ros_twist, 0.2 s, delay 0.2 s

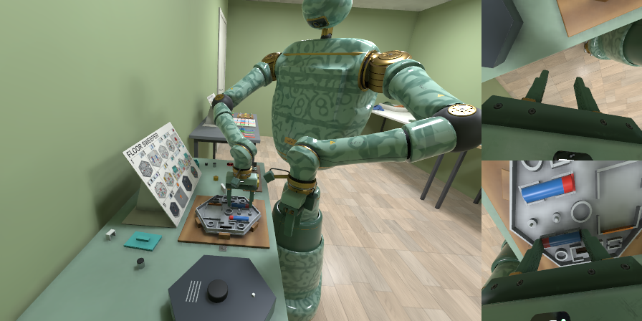R 383 -6 47, 0 0 -100, 76 -65 0, 69. L 403 249 123, 0 0 -100, -96 -26 0, 47. Base. Camera 838 530 512, -59 -71 -38, -78 62 6

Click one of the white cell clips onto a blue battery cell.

right_twist: {linear: {x: -0.012, y: -0.031, z: 0.090}, angular: {x: 0.00, y: -0.01, z: -0.22}}
right_gripper: {position: 0.069}
left_twist: {linear: {x: 0.000, y: 0.000, z: 0.000}, angular: {x: 0.00, y: 0.00, z: 0.00}}
left_gripper: {position: 0.047}
cmd_vel: {linear: {x: 0.000, y: 0.000}, angular: {z: 0.00}}
